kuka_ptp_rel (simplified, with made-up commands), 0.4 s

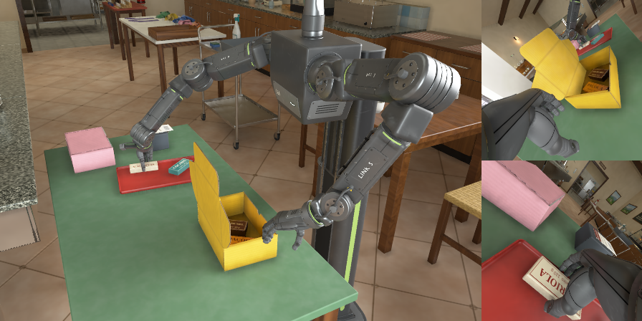R joints 71 30 -120 49 67 -69 130, 562 -394 25, 0 -1 -100, -3 -100 1, 53, tips 13 7 105, 18 74 105, 3 71 105, -10 71 102, -22 69 93. L joints 7 110 -71 124 52 20 8, 276 369 152, 13 -11 -99, -74 64 -17, 52, tips 13 -7 105, 18 -72 105, 3 -72 105, -10 -73 102, -23 -75 92. Torso joints 813. Base. Camera 611 1112 796, -26 -85 -46, -96 29 0

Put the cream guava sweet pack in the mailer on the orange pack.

R: GRIP(42.9)
R: SET_thumb({thumb_x 0.2, thumb_y 5.3, thumb_z 0.0})
R: SET_index({index_x -0.1, index_y 3.9, index_z -0.1})
R: SET_middle({middle_x 0.0, middle_y -6.2, middle_z 0.1})
R: SET_ring({ring_x 0.0, ring_y -6.1, ring_z 0.0})
R: SET_little({little_x 0.0, little_y 5.1, little_z -0.2})
L: GRIP(52.5)
